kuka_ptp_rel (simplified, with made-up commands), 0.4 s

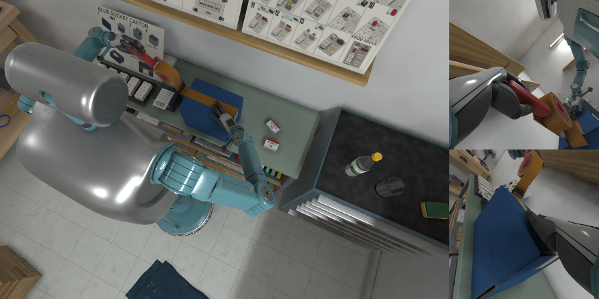R joints 14 48 -49 97 88 -17 -51, 395 -160 994, 23 30 -92, 55 74 38, 28, tips 55 104 74, 27 143 97, 5 152 103. L joints 24 41 -14 68 144 -90 -93, 424 254 1231, 9 -89 -44, -2 44 -90, 16, tips 10 -29 124, 23 -58 125, 3 -62 127. Torso joints 550. Base. Camera -62 -417 2072, 30 17 -94, 46 -89 -1

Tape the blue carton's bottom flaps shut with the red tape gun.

R: PTP_REL {A1 0.02, A2 -0.03, A3 -0.02, A4 0.00, A5 -0.16, A6 -0.01, A7 0.15}
R: GRIP(27.4)
R: SET_middle({middle_x -0.6, middle_y 0.0, middle_z -0.4})
L: PTP_REL {A1 0.68, A2 -0.48, A3 0.58, A4 -3.46, A5 0.08, A6 -2.91, A7 -0.79}
L: GRIP(0.7)
L: SET_thumb({thumb_x 1.6, thumb_y 0.4, thumb_z 0.3})
